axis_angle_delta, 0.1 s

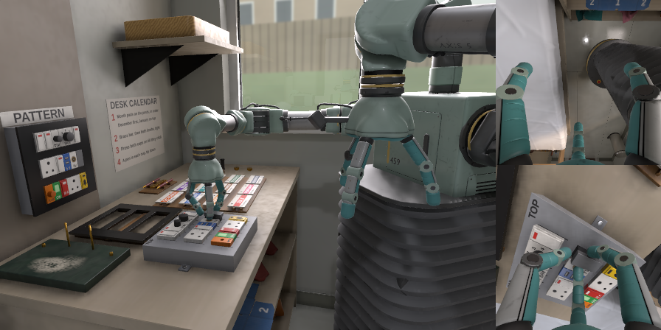R 570 -191 65, -1 0 -100, -87 50 0, 30, tips 0 -21 146, 21 12 146, -20 12 146. L 360 221 228, 0 0 -100, 0 -100 0, 142, tips 0 82 147, 71 -41 147, -71 -41 147. Base. Camera 666 628 398, -24 -94 -24, -97 26 -3

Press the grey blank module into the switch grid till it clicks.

right position: 0.0 0.0 0.0; gripper: 3.2; thumb: 0.0 -0.3 0.0; index: 0.1 0.1 0.0; middle: -0.1 0.0 0.0
left position: 0.0 0.0 0.0; rotation: 0.80 -0.59 -0.08 0.1
base: 0.0 0.0 0.0
